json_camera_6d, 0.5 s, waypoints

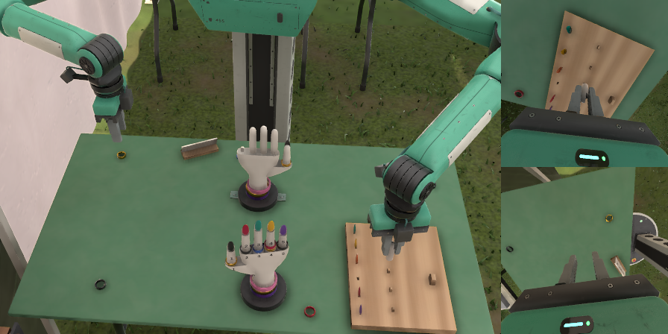R -302 -83 1366, 2 69 72, 8 -72 69, 31. L 294 169 1243, 2 70 71, 99 -8 6, 13. Base. Camera 1094, -1 -70 -71
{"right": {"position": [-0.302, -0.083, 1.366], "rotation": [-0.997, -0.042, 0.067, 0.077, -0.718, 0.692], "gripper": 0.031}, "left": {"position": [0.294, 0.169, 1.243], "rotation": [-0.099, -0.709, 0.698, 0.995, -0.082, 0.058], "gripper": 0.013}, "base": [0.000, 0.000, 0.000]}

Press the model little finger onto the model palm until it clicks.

{"right": {"position": [-0.303, -0.083, 1.367], "rotation": [-0.997, -0.041, 0.068, 0.077, -0.718, 0.692], "gripper": 0.031}, "left": {"position": [0.166, 0.029, 1.227], "rotation": [-0.613, -0.558, 0.560, 0.790, -0.443, 0.424], "gripper": 0.000}, "base": [0.000, 0.000, 0.000]}
